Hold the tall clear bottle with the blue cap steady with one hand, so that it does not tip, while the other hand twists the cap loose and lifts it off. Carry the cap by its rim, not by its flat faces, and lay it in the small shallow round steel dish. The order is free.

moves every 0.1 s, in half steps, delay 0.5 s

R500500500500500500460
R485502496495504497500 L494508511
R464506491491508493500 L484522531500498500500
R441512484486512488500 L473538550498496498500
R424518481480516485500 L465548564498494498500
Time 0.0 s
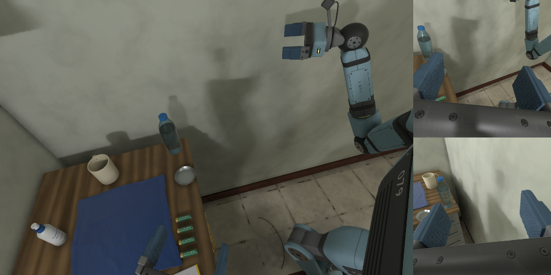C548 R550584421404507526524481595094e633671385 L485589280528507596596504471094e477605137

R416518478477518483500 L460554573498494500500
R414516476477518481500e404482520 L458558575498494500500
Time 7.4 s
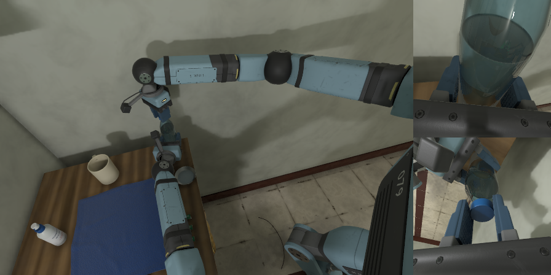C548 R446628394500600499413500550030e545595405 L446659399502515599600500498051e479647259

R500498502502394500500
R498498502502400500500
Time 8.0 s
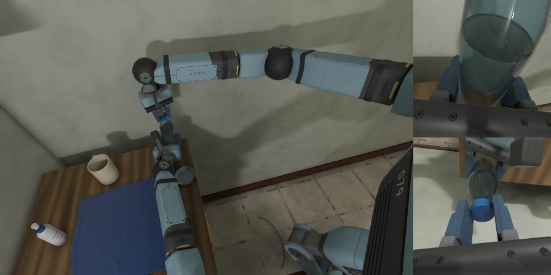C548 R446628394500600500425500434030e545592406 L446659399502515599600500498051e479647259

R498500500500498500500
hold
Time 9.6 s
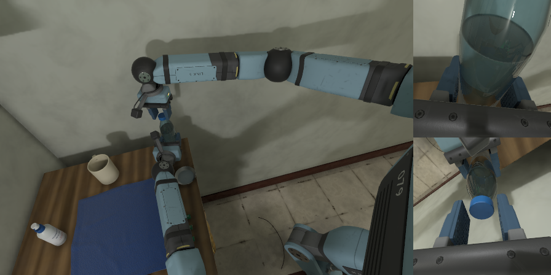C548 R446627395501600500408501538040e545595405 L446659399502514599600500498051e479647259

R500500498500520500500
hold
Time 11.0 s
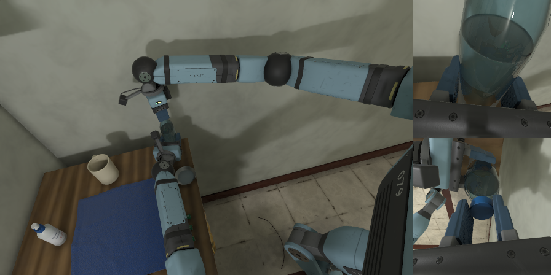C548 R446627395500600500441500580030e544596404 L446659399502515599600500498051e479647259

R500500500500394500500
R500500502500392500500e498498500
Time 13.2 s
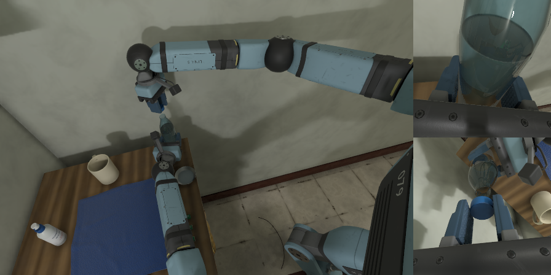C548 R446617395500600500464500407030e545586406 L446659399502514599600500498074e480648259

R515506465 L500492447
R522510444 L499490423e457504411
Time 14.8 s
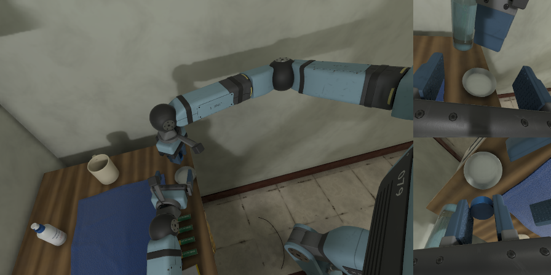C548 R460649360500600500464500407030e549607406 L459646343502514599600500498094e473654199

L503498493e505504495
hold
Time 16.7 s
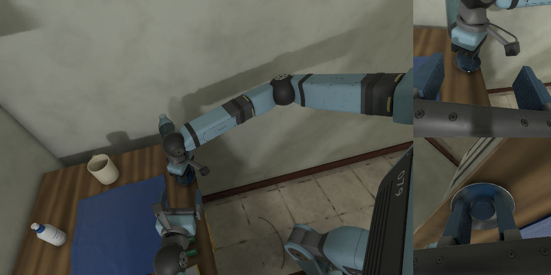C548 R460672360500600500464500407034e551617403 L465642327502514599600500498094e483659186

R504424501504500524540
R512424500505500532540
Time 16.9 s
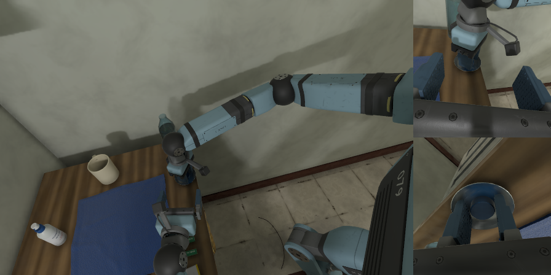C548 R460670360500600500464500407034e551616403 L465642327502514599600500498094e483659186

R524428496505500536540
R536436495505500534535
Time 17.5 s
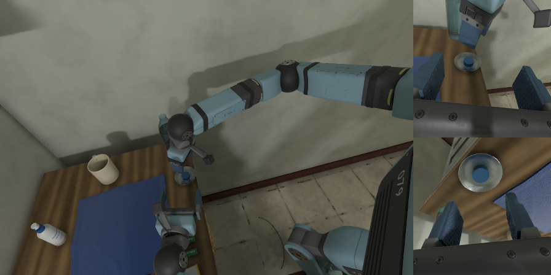C548 R463647360475597504465495407078e558608413 L465642327502514599600500498094e483659186

R523484495502500514500
R506496499
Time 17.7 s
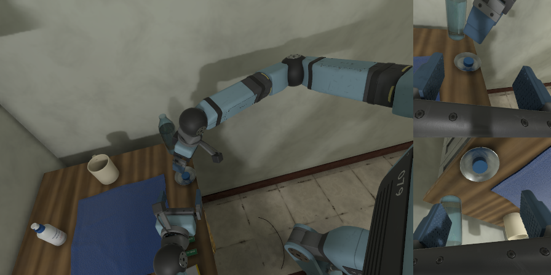C548 R468641359463593506465492406094e564607418 L465642327502514599600500497094e483659186

hold
hold
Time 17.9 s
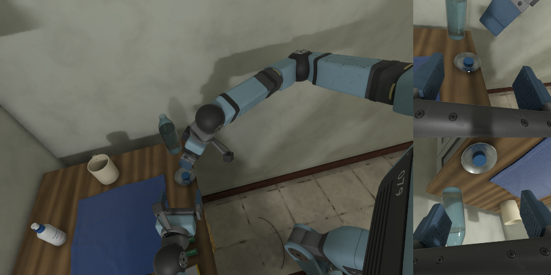C548 R474636358452587508466490406094e570607422 L465642327502514599600500497094e483659186

hold
hold
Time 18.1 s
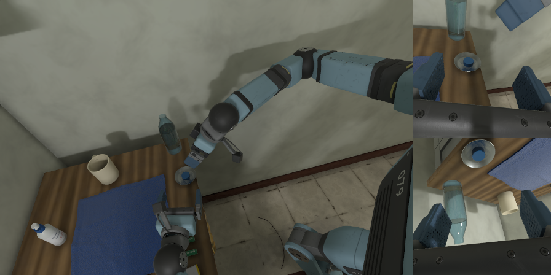C548 R477634357446584509467489406094e572607423 L465642327502514599600500498094e483659186

hold
hold
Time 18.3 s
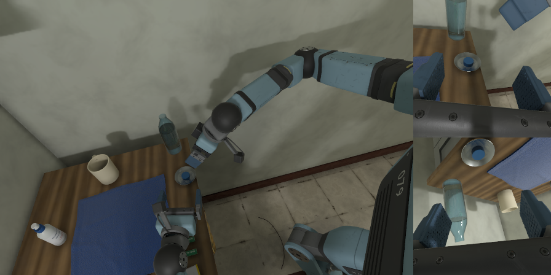C548 R477634357446584509467489406094e573607423 L465642327502514599600500498094e483659186

hold
hold
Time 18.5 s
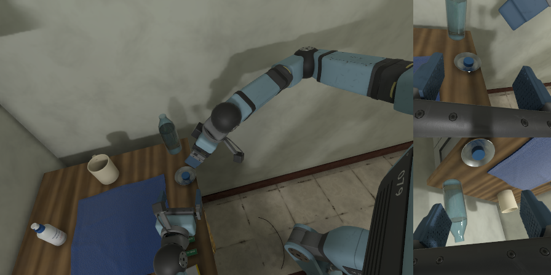C548 R477634357446584509467489406094e572607423 L465642327502514599600500498094e483659186

hold
hold
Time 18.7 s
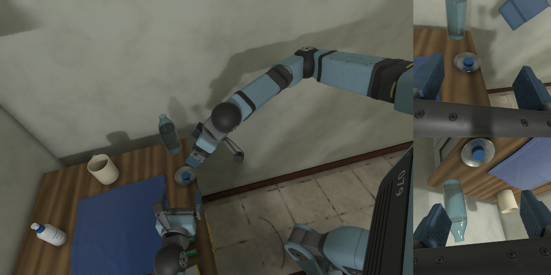C548 R477634357447584509467489406094e572607423 L465642327502514599600500498094e483659186

hold
hold
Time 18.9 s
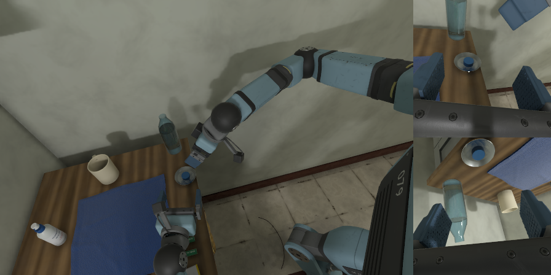C548 R477634357447584509467489406094e572607423 L465642327502514599600500498094e483659186

hold
hold
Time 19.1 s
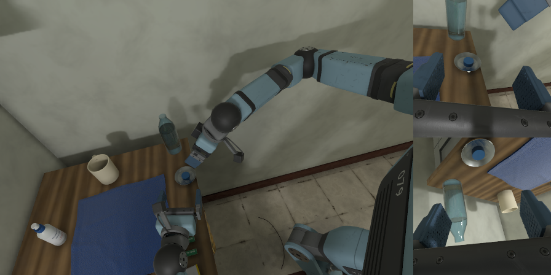C548 R477634357447584509467489406094e572607423 L465642327502514599600500498094e483659186

done
